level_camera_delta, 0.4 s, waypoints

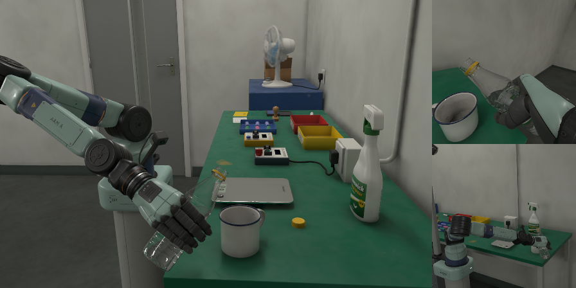R -36 348 598, 64 77 2, 38 -30 -87, 28, tips 15 16 124, 21 60 125, 4 58 123, -12 56 121, -28 89 109. Camera 435, -1 29 96, 100 3 0

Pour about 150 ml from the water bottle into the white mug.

R494516494483502525485t500509500i500494498m500501500r500498499l500501500
